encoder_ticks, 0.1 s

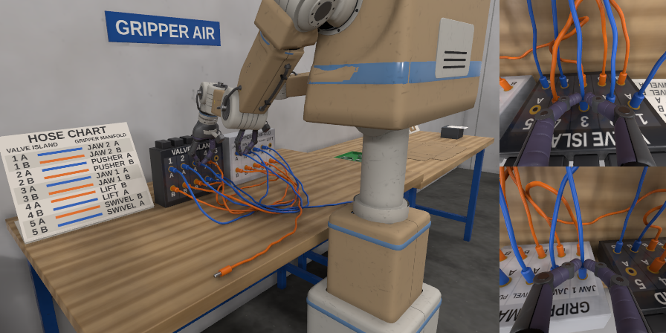R joints 53 -11 -24 40 -35 -71 -26, 557 -61 136, 30 9 -95, 4 99 11, 2, tips 0 -10 147, 0 9 148. L joints 41 -8 -21 60 0 -82 -67, 559 127 136, 34 0 -94, 0 100 0, 3, tips 0 10 145, 0 -9 146. Torso joints 672. Base. Camera -351 758 416, 70 -66 -27, -69 -73 -3
2653,1929,1772,2506,1646,1237,1749,2,0,-10,147,0,9,148,2512,1954,1805,2731,2043,1111,1284,3,0,10,145,0,-9,146,672,0,0,2048

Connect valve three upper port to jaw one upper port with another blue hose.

2653,1927,1774,2504,1644,1235,1748,0,0,3,141,0,-10,139,2526,1951,1810,2706,2042,1129,1282,0,0,5,143,0,-1,143,672,0,0,2048
